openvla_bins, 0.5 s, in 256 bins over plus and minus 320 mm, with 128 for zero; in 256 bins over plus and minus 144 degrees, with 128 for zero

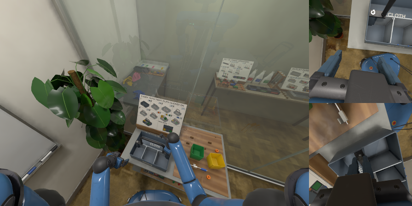R 105 374 788, -3 70 71, -61 55 -57, 15. L -230 371 699, 9 34 93, 92 33 -21, 94. Base. Camera 994, 0 -71 -71

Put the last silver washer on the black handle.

128 131 131 128 128 128 33 128 128 128 128 128 128 255 128 128 128
